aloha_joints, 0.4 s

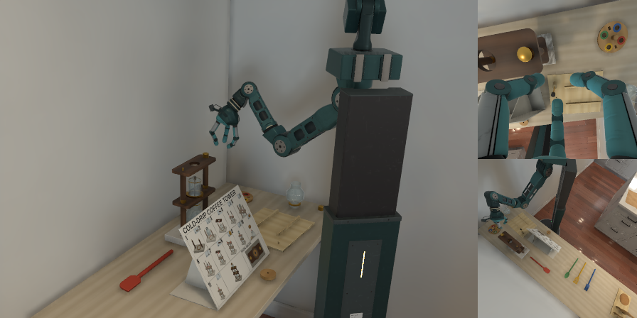R joints -40 42 98 38 -104 135, 441 387 376, 13 13 -98, 23 -97 -10, 42, tips 0 -29 152, 26 15 152, -25 15 152. Torso joints 756. Base. Camera -1635 702 1094, 92 -17 -35, -17 -99 3
[-0.691, 0.732, 1.703, 0.655, -1.820, 2.351, 0.29, 0.000, -0.029, 0.152, 0.026, 0.015, 0.152, -0.025, 0.015, 0.152, 0.756, 0.000, 0.000, 0.000]

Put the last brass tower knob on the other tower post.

[-0.493, 0.467, 2.072, 0.723, -1.820, 2.275, 0.28, 0.000, -0.029, 0.152, 0.026, 0.015, 0.152, -0.025, 0.014, 0.152, 0.756, 0.000, 0.000, 0.000]
